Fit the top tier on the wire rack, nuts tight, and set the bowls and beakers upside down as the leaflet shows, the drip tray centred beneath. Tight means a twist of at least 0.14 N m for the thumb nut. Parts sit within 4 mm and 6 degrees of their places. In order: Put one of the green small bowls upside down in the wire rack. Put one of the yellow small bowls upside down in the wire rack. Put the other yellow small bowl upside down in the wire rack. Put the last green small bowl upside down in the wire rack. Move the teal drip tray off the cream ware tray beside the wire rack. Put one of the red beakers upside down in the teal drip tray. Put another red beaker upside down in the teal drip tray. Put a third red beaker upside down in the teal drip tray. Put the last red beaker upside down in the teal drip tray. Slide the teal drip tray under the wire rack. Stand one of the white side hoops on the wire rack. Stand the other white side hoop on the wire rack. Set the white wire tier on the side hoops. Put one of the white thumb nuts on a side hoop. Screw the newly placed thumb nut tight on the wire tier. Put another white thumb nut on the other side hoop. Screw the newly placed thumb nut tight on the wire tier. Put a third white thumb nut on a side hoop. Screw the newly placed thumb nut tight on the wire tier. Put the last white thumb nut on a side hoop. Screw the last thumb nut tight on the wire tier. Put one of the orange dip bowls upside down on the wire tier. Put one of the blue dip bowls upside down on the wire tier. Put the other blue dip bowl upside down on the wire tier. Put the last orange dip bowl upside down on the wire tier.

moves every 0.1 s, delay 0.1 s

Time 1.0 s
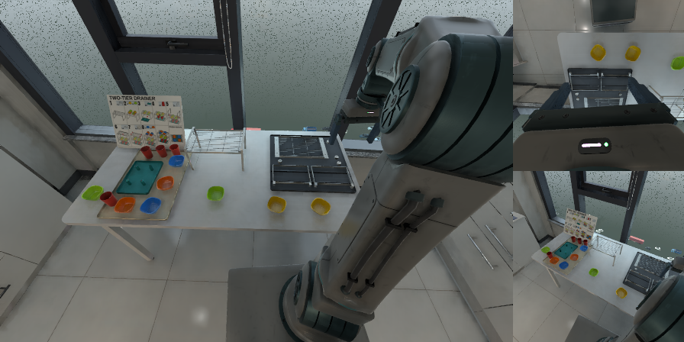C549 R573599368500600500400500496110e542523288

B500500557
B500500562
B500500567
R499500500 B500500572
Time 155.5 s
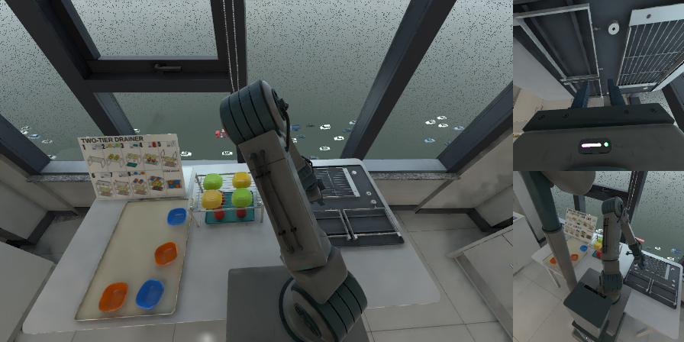C549 R569676362554584502498499600015e499554332

R502511498
hold
R500501500
hold
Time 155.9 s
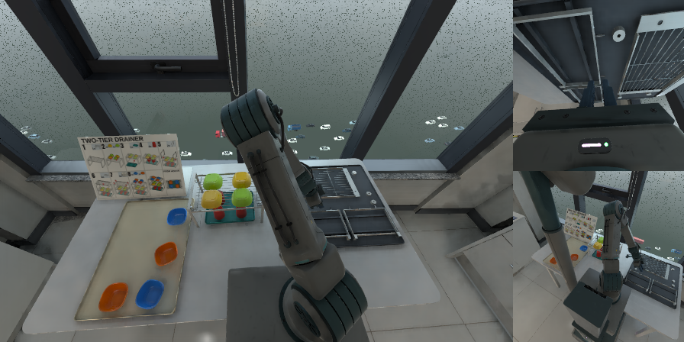C549 R570679362554584502497499600015e499556334

hold
hold
R501507500
R503515500500499500500
R504523501
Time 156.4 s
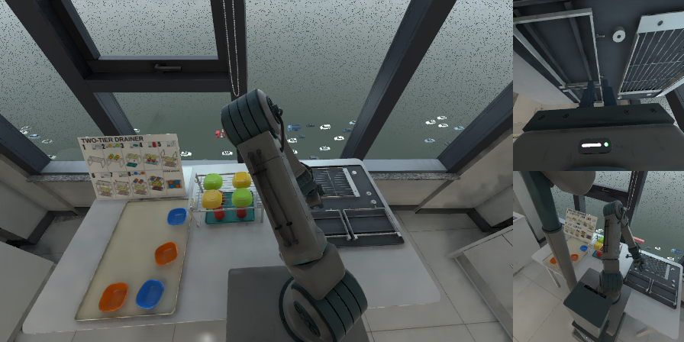C549 R570682362554584503497499600015e498559337

R504526500
R503524500
R502519501
R501516500500500501500
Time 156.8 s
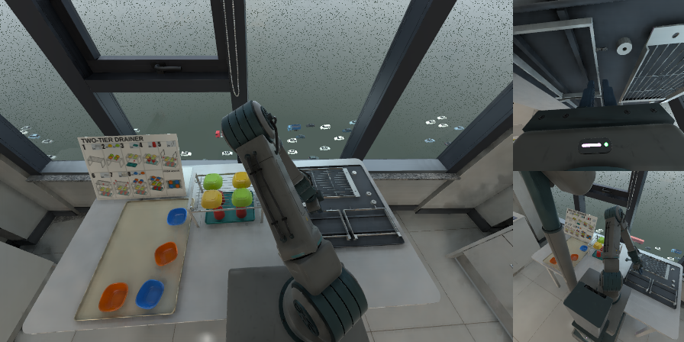C549 R571691362554584503496499600015e497569343

R500514499
R500509500
hold
hold
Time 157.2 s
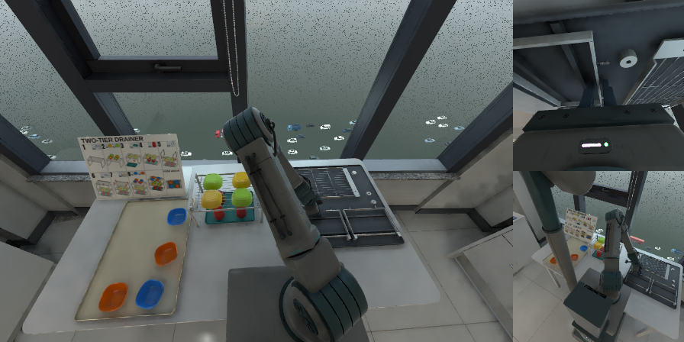C549 R572696362554584503496499600015e497572345

hold
R500499500500500500485
hold
R500500500
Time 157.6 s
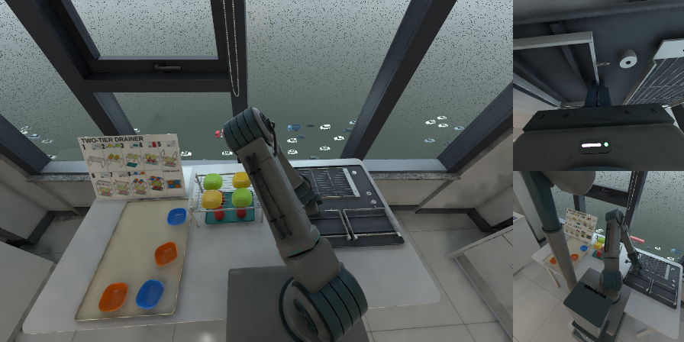C549 R571695362554584503497499600002e497572345

hold
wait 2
R500493500
R499485501500499500500
R495476506501498501500
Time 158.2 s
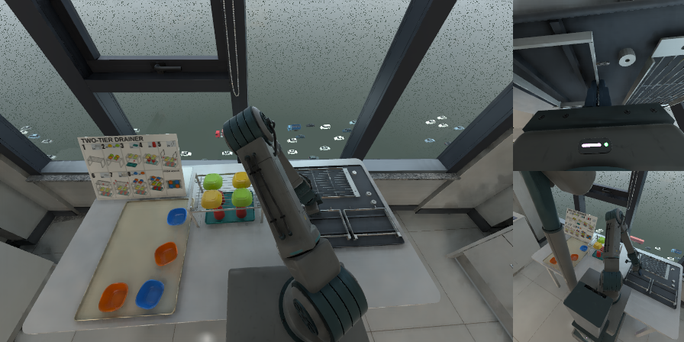C549 R571693362554584503496499600002e497569344

R489469512503496503500
R479464522505493505500
R469461531508490508500
R461459533511486510500
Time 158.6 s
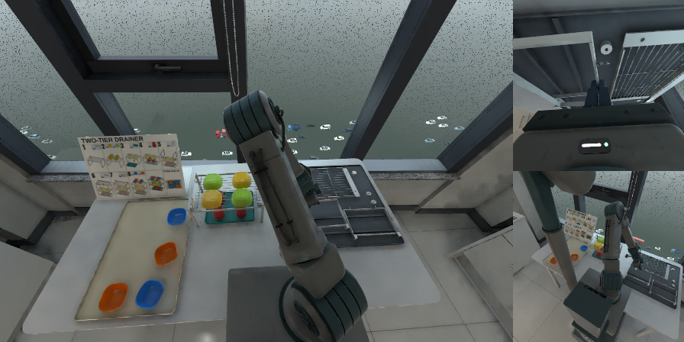C549 R563678371546587515486490599002e501553333

R457457530512484511500
R454456525513482511500
R452457522514480511500
R449458518515479512500
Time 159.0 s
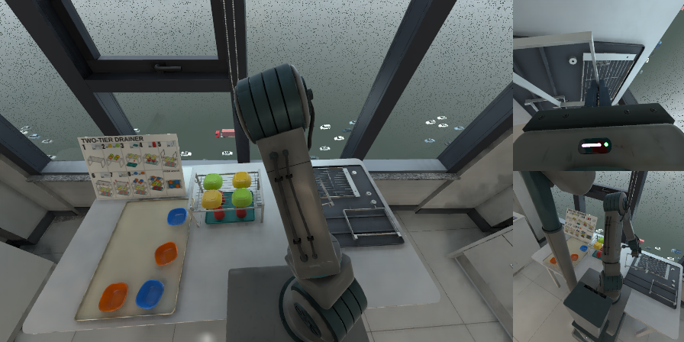C549 R543660383524588542465467588002e509536314

R447458514515478512500e528475462
R446459511514478512500e529479466
R444460507513477512500e529484471
R444461504513477513500
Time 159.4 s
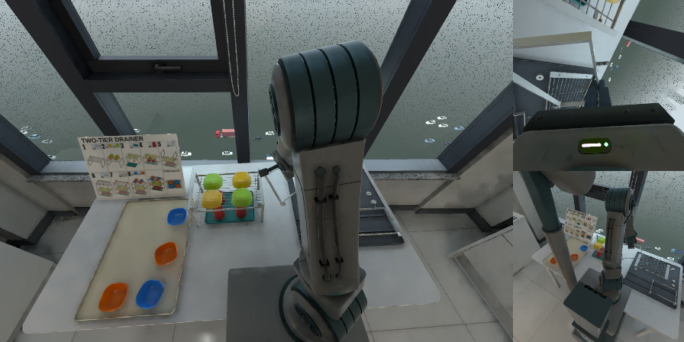C549 R517641388487576564446440560003e521527299

R443462501513477514500
R441464498512478515500
R439466495510479516500
R437468492509480517500
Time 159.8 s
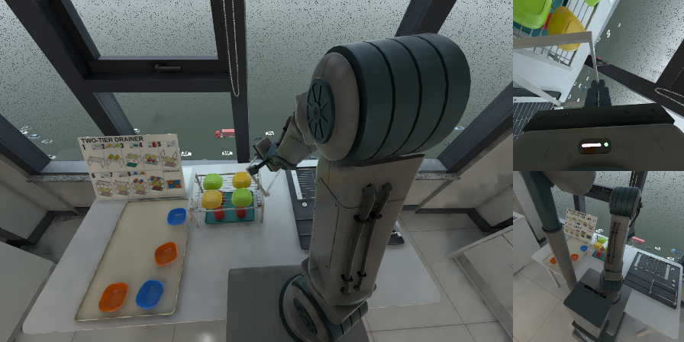C549 R495627387456560567446423534002e527524293

R437469489508481518500
R436473486507484519500
R436477484506486519500e483505510
R436483482506488520500
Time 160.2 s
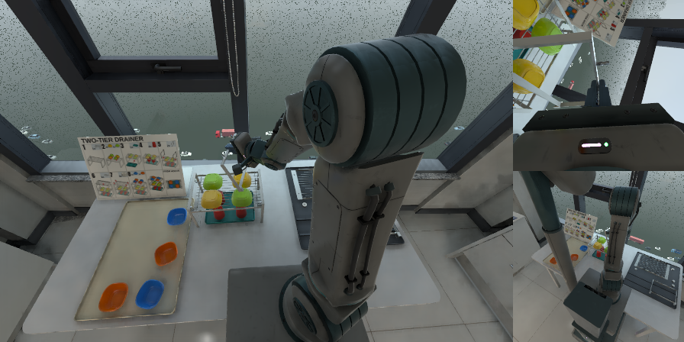C549 R465614380425534556467406511002e524525295

R436488480505490520500
R440498480504493519500
R444508479503495517500
R456518483503496514500
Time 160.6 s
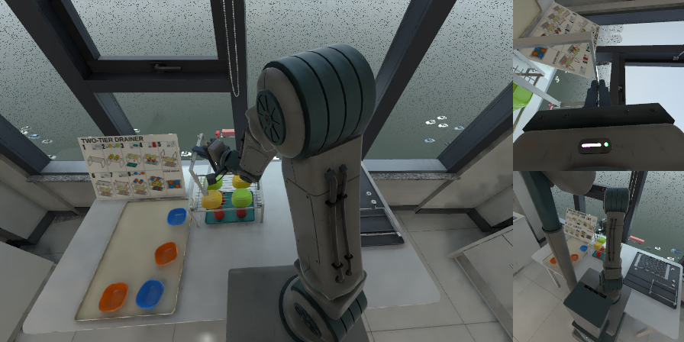C549 R443614373414511550489401504002e511531304

R470523488502498510500
R485521493501499507500
R493515496500499504500
R498508499e490509507
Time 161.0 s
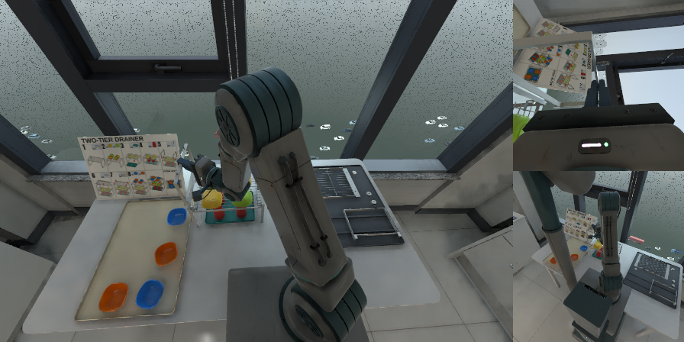C549 R434622369412500548501400502002e500540314

R500504500e494504502
R500501499501500500500e497502500
R500500500
hold
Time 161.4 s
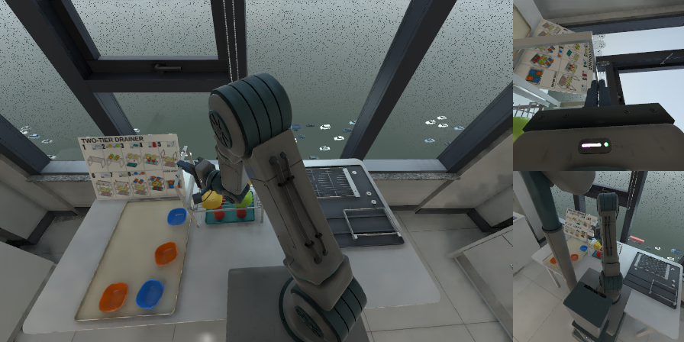C549 R434623369412500548500400501002e499541314

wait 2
R501503499
R501507498500500501500
R501509498
R501507499
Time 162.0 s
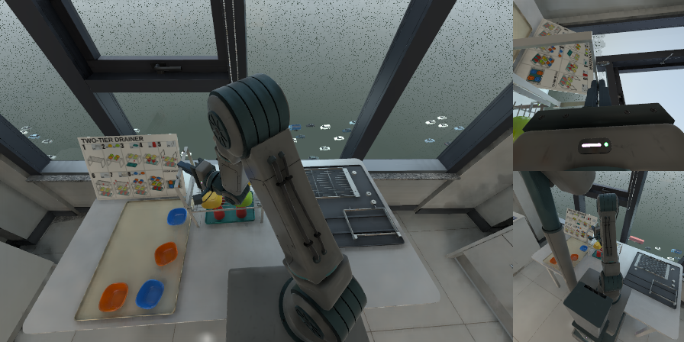C549 R434625369412499548501400501002e497542316

R501506499
R500506500
hold
R500501500499500500500
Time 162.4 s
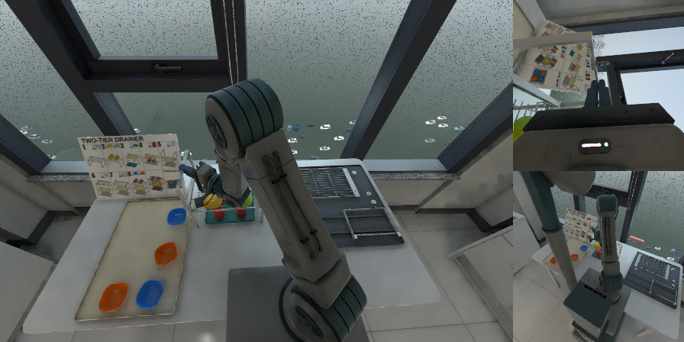C549 R434628369412499548501400501002e496544318

hold
hold
R500504500
R500507500
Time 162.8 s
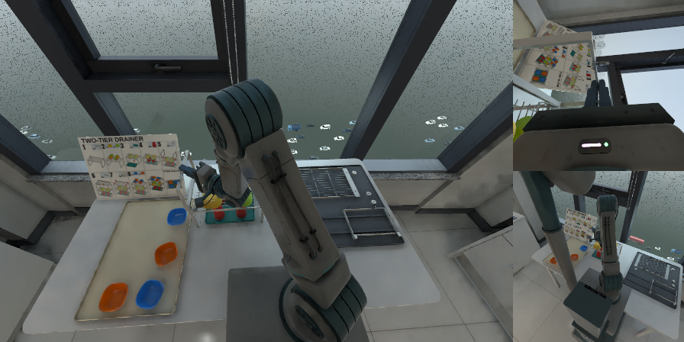C549 R434628369412500548501400501002e496545318

R500506500
hold
hold
R500502500500500499522
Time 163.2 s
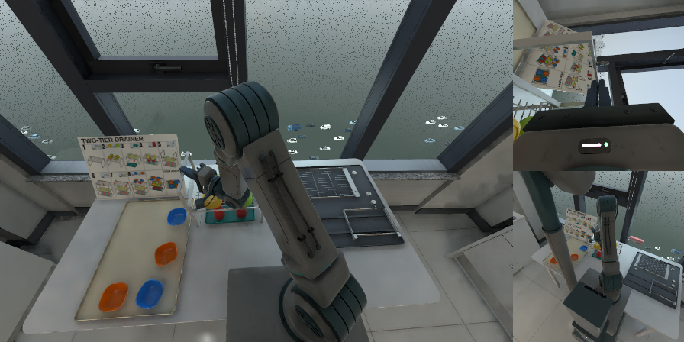C549 R434629369412499548501400501002e495546320

hold
R500501500500500500500
hold
hold
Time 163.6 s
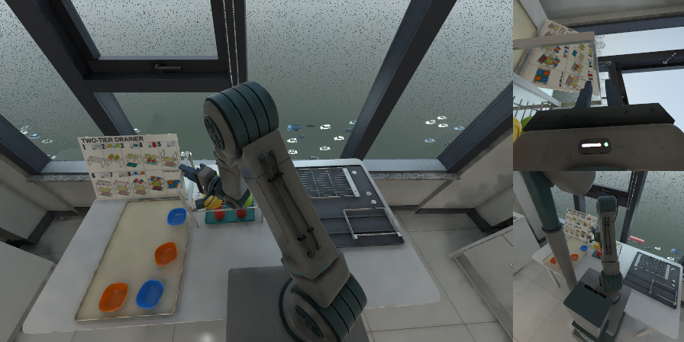C549 R434630369412500548501400501024e495546320

hold
R508499496
R515499492
R519498490
R517498490
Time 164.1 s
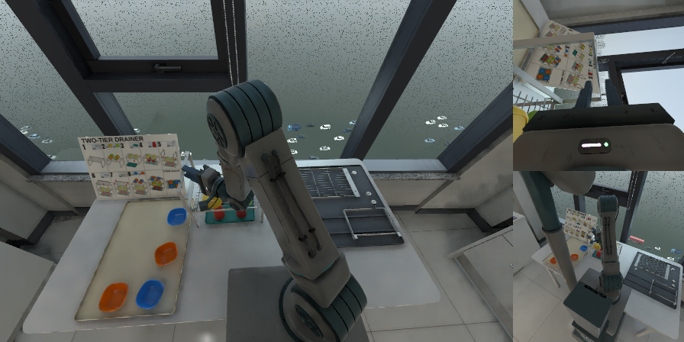C549 R439629366412500548501400501024e497544319

R510499494
hold
R500500500
hold
R501500500500500500491
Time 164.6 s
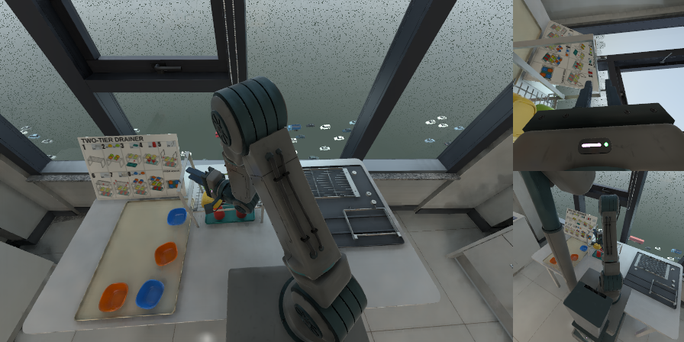C549 R442629364412500548501400501024e498544319

R506501503499499498500
R514502507498499496500
R526505511497499493500e513493499
R537509515496498490500e518492499
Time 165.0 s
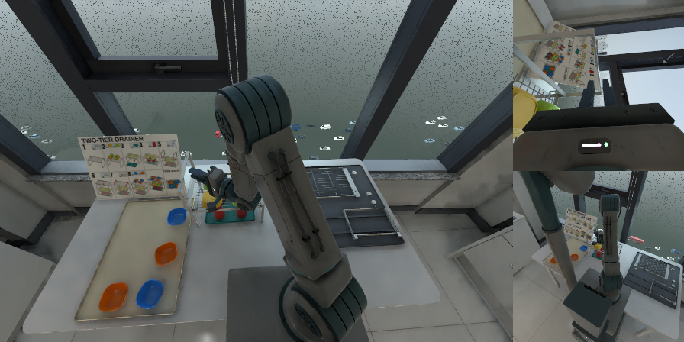C549 R446630366412504547497400503015e502542319

R548512517494497486500e525489499
R557514517494497483500e529486497
R563515515494498480500e528486493
R565516513495500478500e525487490
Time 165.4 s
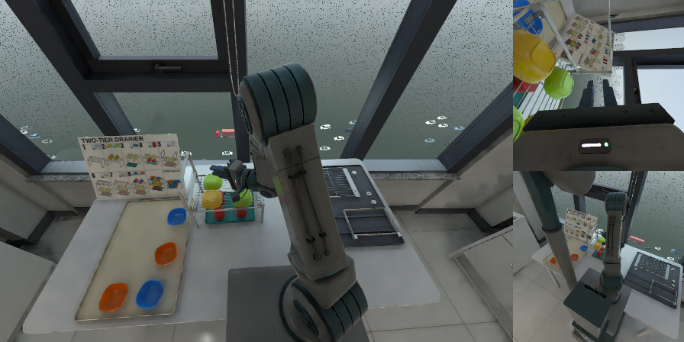C549 R470636373414530542472405512015e513537318

R567515512496501477500e522488489
R568515510497503478500e519490490
R568515508499505478500e516492490
R568514506500507479500e513493491
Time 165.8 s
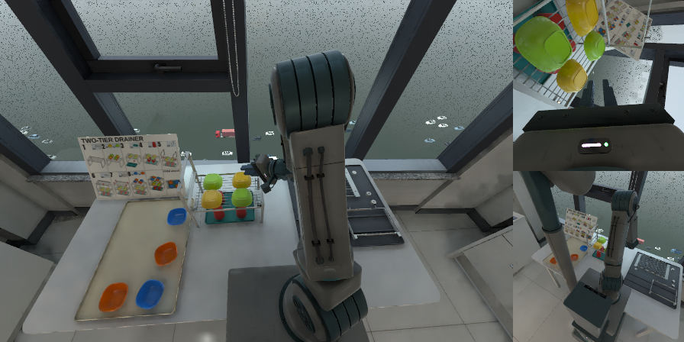C549 R495642377428554543447417517015e521533314

R569514505500510480500e510495493
R570513505500513481500e508496496
R570514503499516482500e506498498
R570514501499518483500e504500501
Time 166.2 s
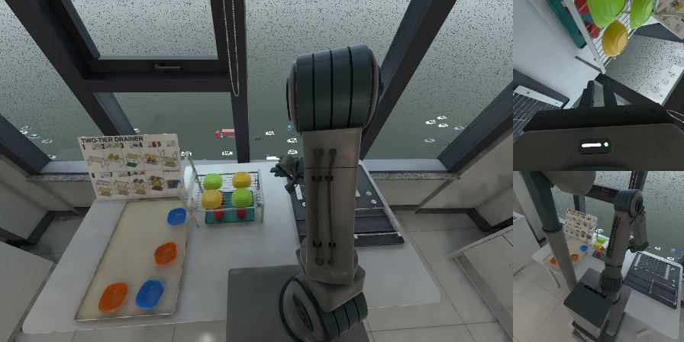C549 R529649379457573553428437529015e525531312

R570515499498521484500e502502505
R570515498496524485500e499505510
R570515496495526486500e496508515
R571516494494528487500e494512520
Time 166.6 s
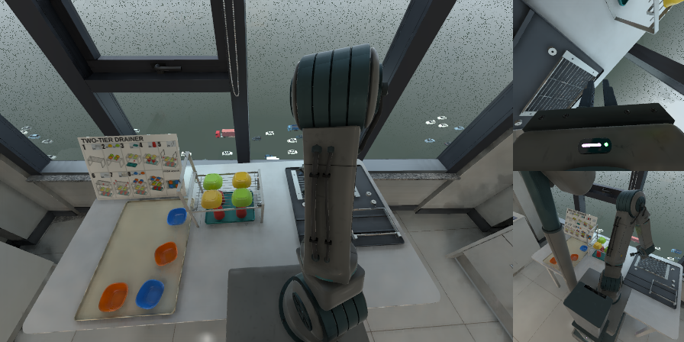C549 R555654378488581557429452552015e525533316

R570517492492529488500e494516525
R569518490490530488500e496520529
R568519488489530488500e502522532
R567521485489529489500e513523532
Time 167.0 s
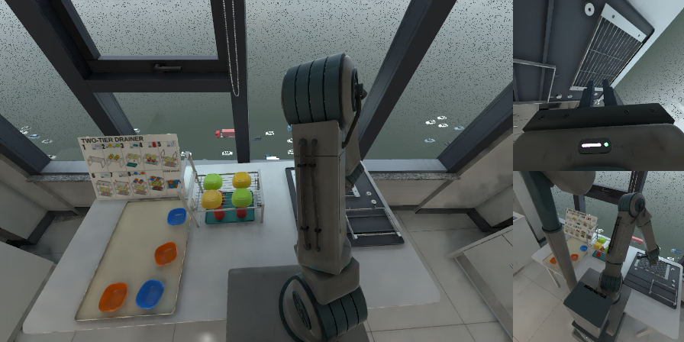C549 R588663374529587540455475586015e526541328

R564524484489527490500e527523530
R560526484490524491500
R549526485491520493500
R537525487493515495500
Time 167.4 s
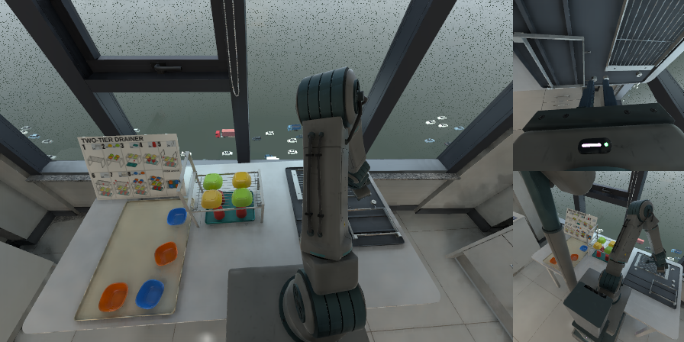C549 R611671367548586516483492598015e540550339

R523520492495510497500
R512515496497506498500
R506508499
R502504500499501499500
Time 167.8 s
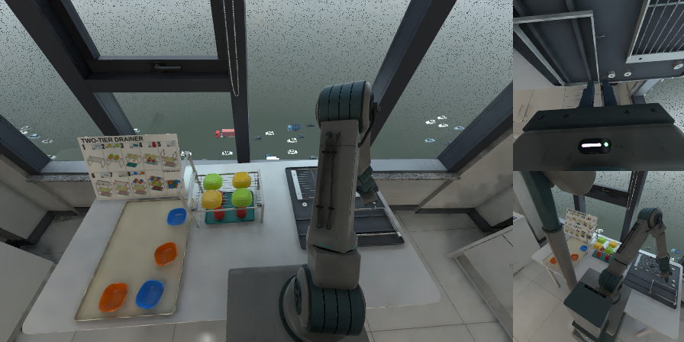C549 R621679364553585503496499600015e546556344

R500501500
R499500500500500500500
hold
R500500500
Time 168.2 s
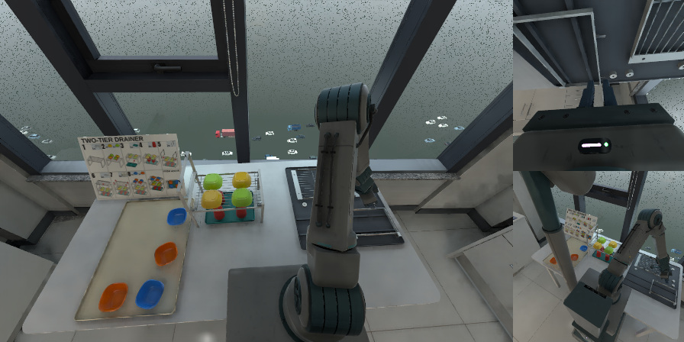C549 R621679364554584502497500600015e546557344

R501501500
R501507500
R502514501
R503521501
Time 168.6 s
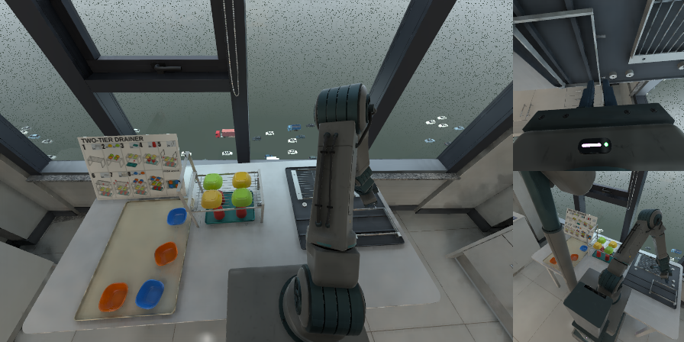C549 R621682365553585502496500600015e545560347

R504525501
R503523501
R502519501
R501516500
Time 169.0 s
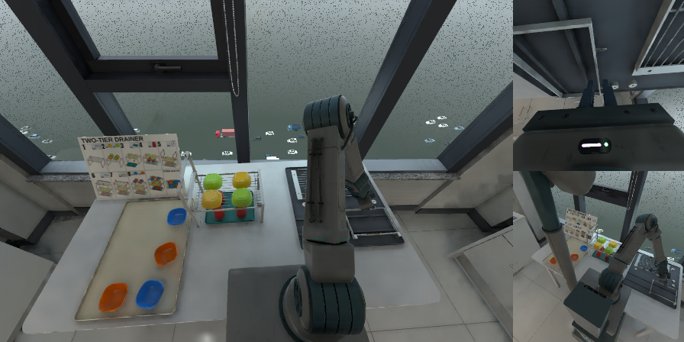C549 R623691365553584502497500600015e542571354

R500514500501499500500
R500508500
hold
hold
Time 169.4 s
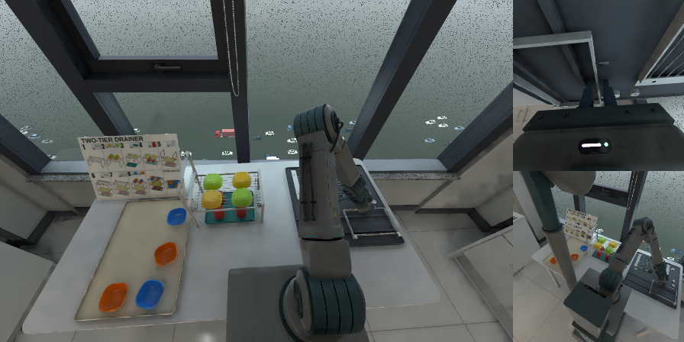C549 R623695365553584503496499600015e539577357

R500500500
R500500500500500500485
hold
hold
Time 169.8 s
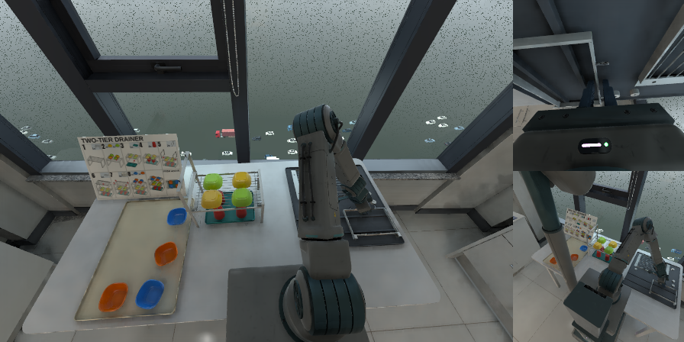C549 R623695365553584503496499600003e539577357

hold
hold
hold
R500493500
R499485500
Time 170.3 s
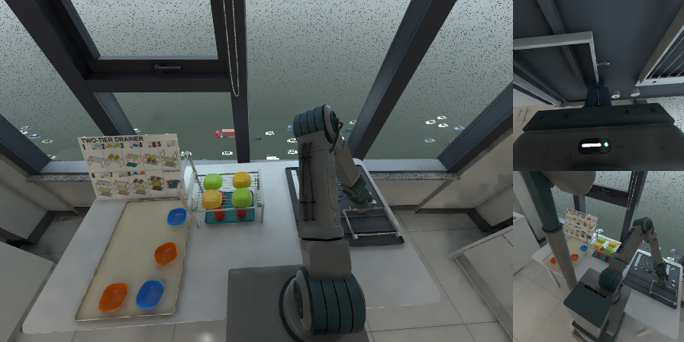C549 R623694365553584504496498600002e539576356

R496473502502499502500
R490464505505497505500
R478459510510494510500e510447463
R467458514515491514500e509447457
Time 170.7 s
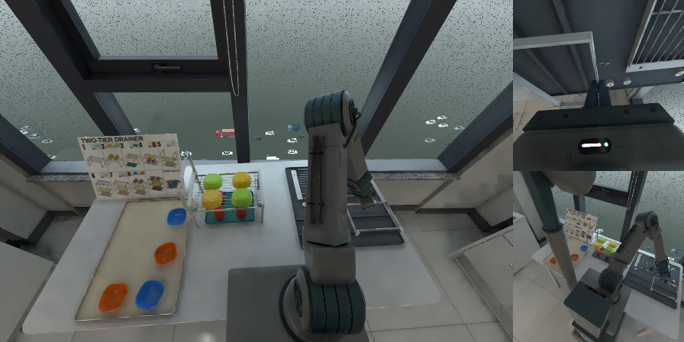C549 R618681367546588513492489599002e543558346

R458461516517488517500e513450452
R456464516517487518500
R454467514516486519500
R452468512515485519500e510475463
